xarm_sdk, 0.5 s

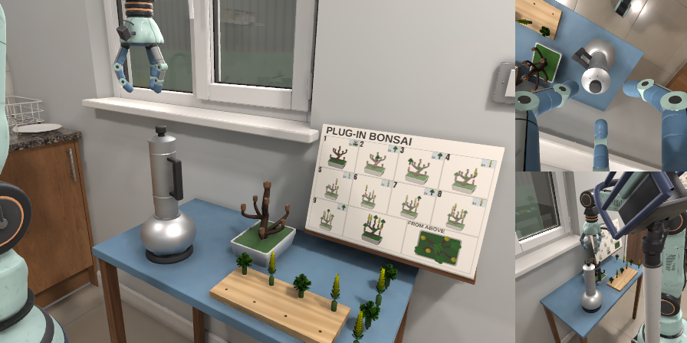R 354 105 475, 2 0 -100, -9 100 0, 60, tips 0 -38 147, 33 19 146, -33 19 147. Base. Camera -128 -653 560, 72 61 -33, 65 -76 2
arm.set_servo_cartesian([354.1, 104.9, 474.9, -179.9, 0.9, -175.1])
arm.set_gripper_position(359)
arm.move_thumb(0.0, -38.1, 146.6)
arm.move_index(32.9, 18.7, 146.1)
arm.move_middle(-32.9, 18.9, 146.7)
base.move(0.0, 0.0, 0.0)

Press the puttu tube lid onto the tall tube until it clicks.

arm.set_servo_cartesian([335.2, 99.7, 447.3, -179.9, 0.5, -175.1])
arm.set_gripper_position(362)
arm.move_thumb(0.0, -39.1, 146.2)
arm.move_index(34.2, 19.5, 145.9)
arm.move_middle(-33.9, 19.8, 146.1)
base.move(-0.1, 0.0, 0.0)
